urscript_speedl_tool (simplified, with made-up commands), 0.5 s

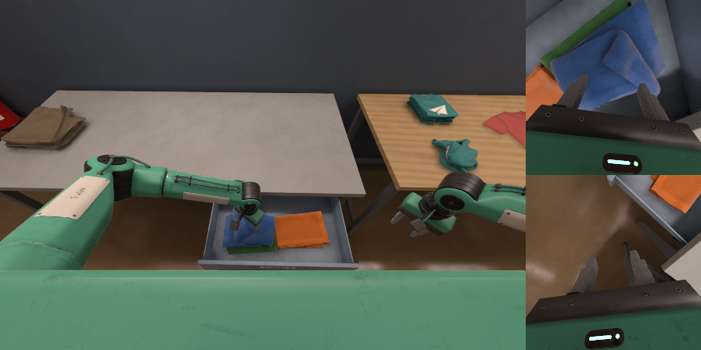R 438 590 224, 0 100 -1, -71 1 70, 50. L -62 765 314, -9 100 -1, -77 -6 64, 77. Base. Head 0 54. Camera 1540, 0 81 58, 100 0 0

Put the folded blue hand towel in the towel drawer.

right: speedl(in_tool([0.000, 0.000, 0.000, 0.00, 0.00, 0.00]), a=5)
right: rq_move(138)
left: speedl(in_tool([0.024, 0.024, 0.013, 0.06, -0.02, -0.64]), a=5)
left: rq_move(76)
set_base([0.000, 0.000, 0.000])
set_head([0.00, 0.00])
